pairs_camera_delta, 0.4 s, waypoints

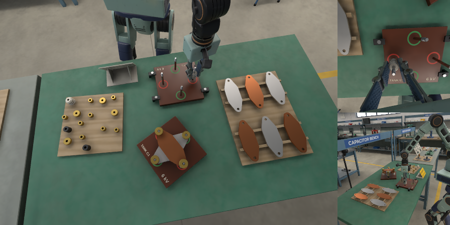R 103 -160 620, 2 33 95, -92 37 -11, 26. Base. Camera 602, -3 -33 -94

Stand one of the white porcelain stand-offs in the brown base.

position x=+1 y=+7 z=+20 rotation rx=-0.2 ry=+0.1 rz=-0.1 grip=-26
